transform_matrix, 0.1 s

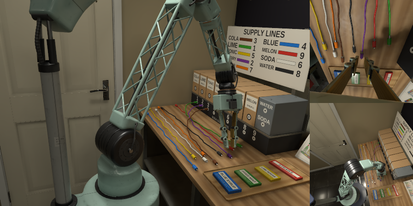R 115 -565 74, -33 4 -94, -12 -99 0, 25. Base. Camera -791 156 638, 89 -32 -32, -33 -94 2
matrix: 0.935 -0.118 -0.335 0.115 -0.112 -0.993 0.037 -0.565 -0.337 0.003 -0.942 0.074; gripper: 0.025
base: 0.000 0.000 0.000

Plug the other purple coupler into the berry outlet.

matrix: 0.933 -0.116 -0.341 0.114 -0.111 -0.993 0.035 -0.566 -0.343 0.005 -0.939 0.070
